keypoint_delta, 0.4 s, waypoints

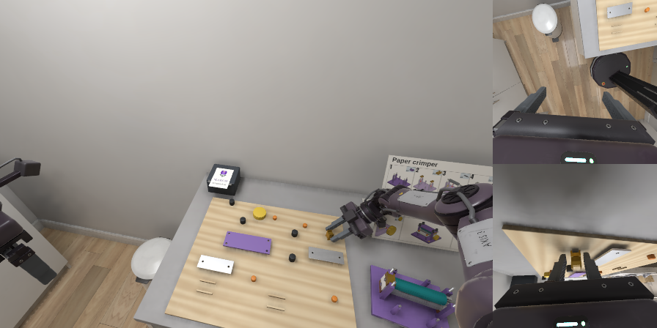R 302 710 468, -69 72 -8, 12 0 -99, 33. L -385 388 203, 0 100 0, 89 0 -45, 110. Base. Camera 739, 0 64 77, 100 0 0

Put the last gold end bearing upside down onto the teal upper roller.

R450462492591555512590555512 L500500500 B500500500
